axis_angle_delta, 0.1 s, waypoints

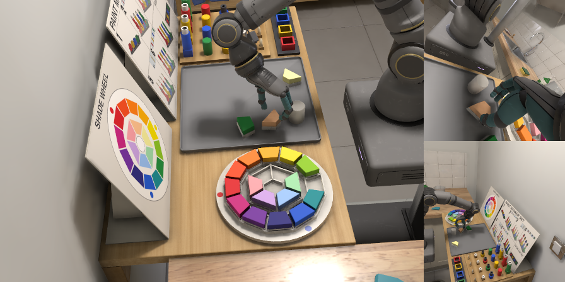R 376 60 54, 0 0 -100, -79 61 0, 38, tips 13 14 104, 18 64 105, 3 65 105. Base. Camera 468 880 865, 5 -67 -74, -100 2 -8

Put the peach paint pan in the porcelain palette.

position: 0.0 0.0 -2.6; rotation: -0.08 -0.08 -0.99 0.5; gripper: 3.8; thumb: 0.0 0.0 0.0; index: 0.0 0.0 0.0; middle: 0.0 0.0 0.0
base: 0.1 0.0 0.0
